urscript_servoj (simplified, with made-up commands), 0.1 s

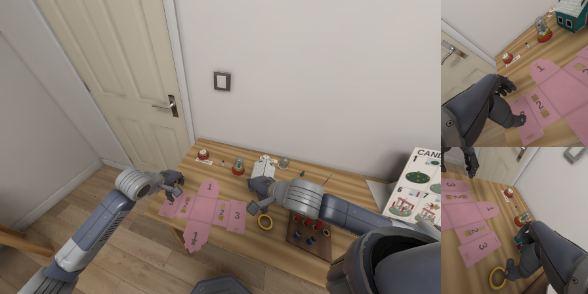R joints 78 65 -99 140 37 -79 52, 358 -184 937, 2 1 -100, 99 15 2, 31, tips 17 15 110, 16 78 109, 6 44 74, -10 40 66, -21 39 60. L joints 49 43 -77 111 34 -80 20, 467 110 897, -1 0 -100, -91 42 1, 63, tips 15 -10 125, 21 -87 126, 4 -90 125, -12 -87 122, -27 -89 109. Torso joints 570. Base. Camera 115 -15 1438, 73 -12 -67, -17 -99 0
right: servoj([1.3595, 1.1277, -1.7330, 2.4382, 0.6395, -1.3807, 0.9035])
right: rq_move(172)
right: set_thumb([0.017, 0.015, 0.110])
right: set_index([0.016, 0.078, 0.109])
right: set_middle([0.006, 0.044, 0.074])
right: set_ring([-0.010, 0.040, 0.066])
right: set_little([-0.021, 0.039, 0.060])
left: servoj([0.8583, 0.7550, -1.3361, 1.9456, 0.5950, -1.3978, 0.3486])
left: rq_move(86)
left: set_thumb([0.015, -0.010, 0.125])
left: set_index([0.021, -0.087, 0.126])
left: set_middle([0.004, -0.090, 0.125])
left: set_ring([-0.012, -0.087, 0.122])
left: set_little([-0.027, -0.089, 0.109])
set_torso([0.570])
set_base([0.000, 0.000, 0.0000])

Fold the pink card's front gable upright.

right: servoj([1.2124, 1.0223, -1.8986, 2.4377, 0.3909, -1.4314, 1.0201])
right: rq_move(175)
right: set_thumb([0.016, 0.016, 0.110])
right: set_index([0.016, 0.076, 0.108])
right: set_middle([0.006, 0.044, 0.075])
right: set_little([-0.022, 0.039, 0.060])
left: servoj([0.9512, 0.7529, -1.3992, 1.9126, 0.7135, -1.3002, 0.1418])
left: rq_move(98)
left: set_thumb([0.015, -0.008, 0.125])
left: set_index([0.021, -0.085, 0.126])
left: set_middle([0.004, -0.086, 0.125])
left: set_ring([-0.012, -0.086, 0.122])
left: set_little([-0.027, -0.088, 0.109])
